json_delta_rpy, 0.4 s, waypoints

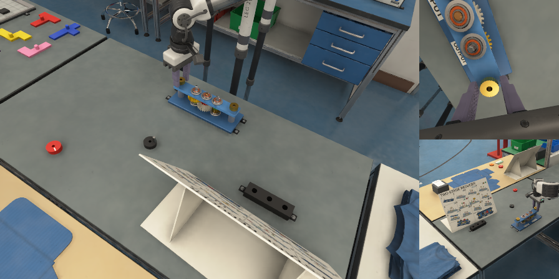R 529 121 84, 0 -1 -100, 99 -15 0, 35. Base. Camera 1101 515 662, -56 -26 -79, -51 86 9

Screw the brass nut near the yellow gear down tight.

{"arm": {"position": {"x": -0.1, "y": -0.1, "z": 0.0}, "rotation": {"roll": 0.4, "pitch": 0.2, "yaw": 36.8}, "grip": 0.00}, "base": {"forward": 0.0, "left": 0.1, "turn_left": 0.0}}
